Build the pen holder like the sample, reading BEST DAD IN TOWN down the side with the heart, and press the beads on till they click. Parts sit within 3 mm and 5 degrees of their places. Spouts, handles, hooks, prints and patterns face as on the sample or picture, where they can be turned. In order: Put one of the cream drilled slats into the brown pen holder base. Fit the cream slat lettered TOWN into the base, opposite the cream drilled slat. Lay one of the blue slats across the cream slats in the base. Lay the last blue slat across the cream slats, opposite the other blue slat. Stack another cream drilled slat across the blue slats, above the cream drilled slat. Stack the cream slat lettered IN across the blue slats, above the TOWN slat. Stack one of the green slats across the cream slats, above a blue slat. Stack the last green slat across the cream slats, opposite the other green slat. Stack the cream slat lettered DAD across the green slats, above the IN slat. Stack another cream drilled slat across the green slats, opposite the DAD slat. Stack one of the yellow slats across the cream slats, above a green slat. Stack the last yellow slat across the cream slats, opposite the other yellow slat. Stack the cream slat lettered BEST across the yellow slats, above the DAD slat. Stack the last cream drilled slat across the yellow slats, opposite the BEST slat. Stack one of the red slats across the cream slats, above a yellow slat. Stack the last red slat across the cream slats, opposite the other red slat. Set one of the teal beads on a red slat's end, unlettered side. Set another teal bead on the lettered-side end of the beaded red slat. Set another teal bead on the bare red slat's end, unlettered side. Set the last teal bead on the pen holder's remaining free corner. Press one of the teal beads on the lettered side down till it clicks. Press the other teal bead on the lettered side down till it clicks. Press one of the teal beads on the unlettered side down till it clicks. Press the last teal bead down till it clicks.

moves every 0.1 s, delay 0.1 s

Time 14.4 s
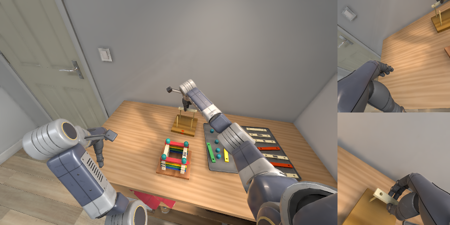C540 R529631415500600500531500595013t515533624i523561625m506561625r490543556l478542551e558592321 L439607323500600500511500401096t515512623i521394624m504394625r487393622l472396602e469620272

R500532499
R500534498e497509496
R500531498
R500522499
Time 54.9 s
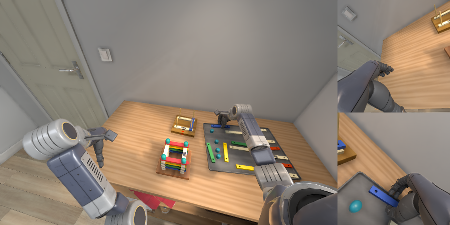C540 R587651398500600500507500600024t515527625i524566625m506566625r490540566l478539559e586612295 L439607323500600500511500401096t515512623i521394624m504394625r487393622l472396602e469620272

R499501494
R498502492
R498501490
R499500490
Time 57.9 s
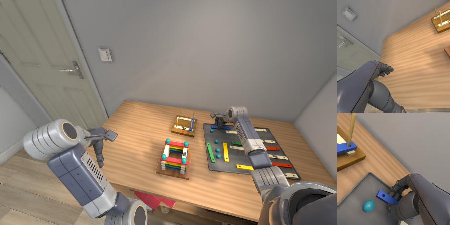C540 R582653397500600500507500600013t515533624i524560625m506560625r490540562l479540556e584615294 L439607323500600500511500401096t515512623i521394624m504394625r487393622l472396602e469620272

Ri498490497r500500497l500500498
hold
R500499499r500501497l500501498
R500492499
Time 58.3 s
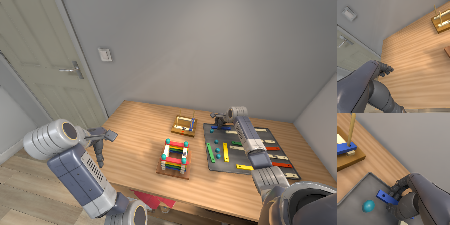C540 R582653397500600500507500600013t515533624i524560625m506560625r491540559l479540553e584614294 L439607323500600500511500401096t515512623i521394624m504394625r487393622l472396602e469620272

R498482499500499500500e506493503
R490468499500495500500r499501499l500501499
R482461500500490500500
R473468500500485500500
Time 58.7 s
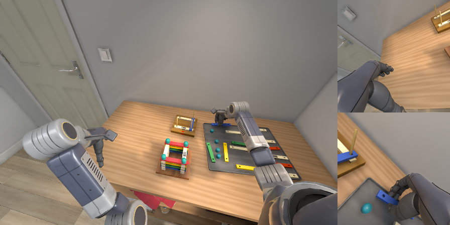C540 R578642397500600500500500600013t515532624i524560625m506560625r490542557l478541552e586611296 L439607323500600500511500401096t515512623i521394624m504394625r487393622l472396602e469620272

R468479500500481500500r500501499
R466484501500480500500
R466485501500481500500
R467485501500481500500
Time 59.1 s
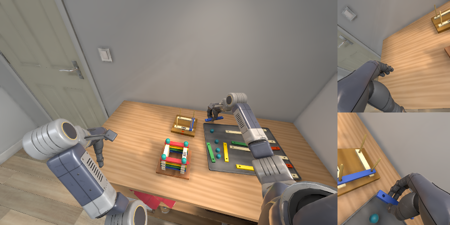C540 R564634398501600500471500596013t515533624i524560625m506560625r490542556l478542551e585607301 L439607323500600500511500401096t515512623i521394624m504394625r487393622l472396602e469620272

R467485501500481501500
R466484501500481501500
R467485500500481500500e492484516
R467485500500481500500
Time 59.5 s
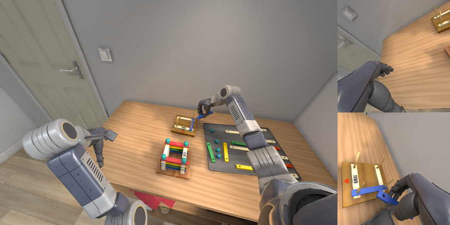C540 R549628399500600500445500583013t515533624i524560625m506560625r490542556l478542551e581601307 L439607323500600500511500401096t515512623i521394624m504394625r487393622l472396602e469620272

R467485501500481500500
R466486501500481500500
R466487500500481500500
R466489500500481501500
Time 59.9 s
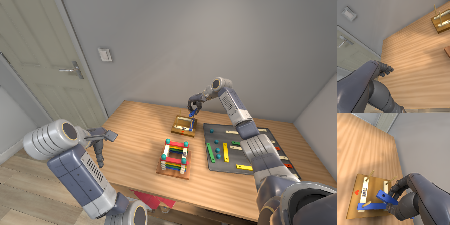C540 R535622400501600499423501564013t515533624i524560625m506560625r490542556l478542551e575594315 L439607323500600500511500401096t515512623i521394624m504394625r487393622l472396602e469620271

R467492500501481501500
R467495501501481500500
R468496501500482500500
R473497500500485500500
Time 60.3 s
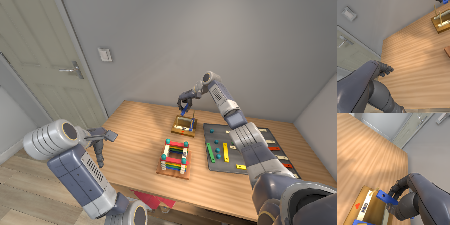C540 R521620401500600500408500540013t515533624i524560625m506560625r490542556l478542551e564587321 L439607323500600500511500401096t515512623i521394624m504394625r487393622l472396602e469620271

R481499499500489500500
R490499499
hold
R500499498501500500500
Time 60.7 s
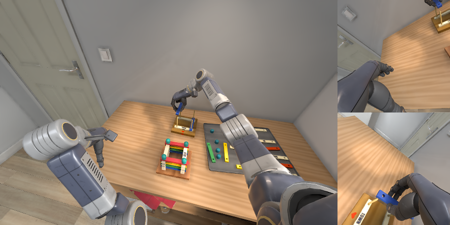C540 R516620401500600500405500530013t515533624i524560625m506560625r490542556l478542551e559583324 L439607323500600500511500401096t515512623i521394624m504394625r487393622l472396602e469620271

hold
R500499498500500500500
R500499499
hold
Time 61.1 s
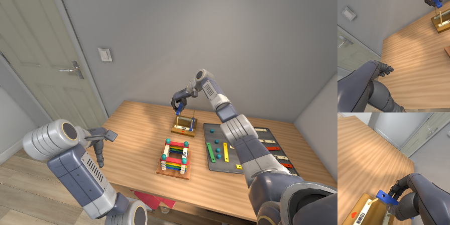C540 R516620401500600500405500530013t515533624i524560625m506560625r490542556l478542551e559583323 L439607323500600500511500401096t515512623i521394624m504394625r487393622l472396602e469620271

hold
R499505498500499500500
R499511498500498500500
R499512498
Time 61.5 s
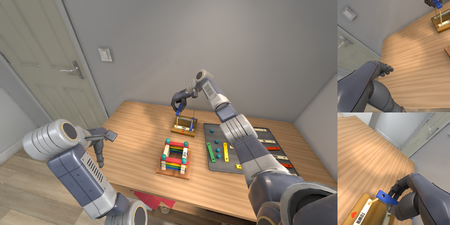C540 R516622401500600500404500529013t515533624i524560625m506560625r490542556l478542551e558584324 L439607323500600500511500401096t515512623i521394624m504394625r487393622l472396602e469620271

R499509499
R499507498
R499506498
R500506498
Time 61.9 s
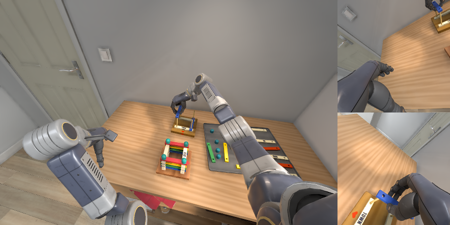C540 R515626401500600500404500528013t515533624i524560625m506560625r490542556l478542551e558585323 L439607323500600500511500401096t515512623i521394624m504394625r487393622l472396602e469620271

R500505498
hold
hold
hold
R499506498
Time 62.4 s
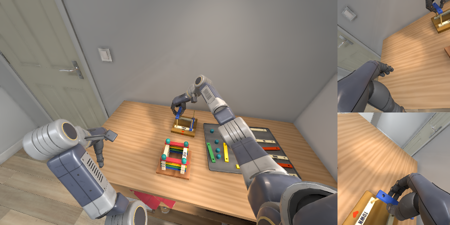C540 R515628401500600500404500528013t515532624i524560625m506560625r490542556l478542551e558586323 L439607323500600500511500401096t515512623i521394624m504394625r487393622l472396602e469620271

R500514498
R500524498
R499529499
R499530499
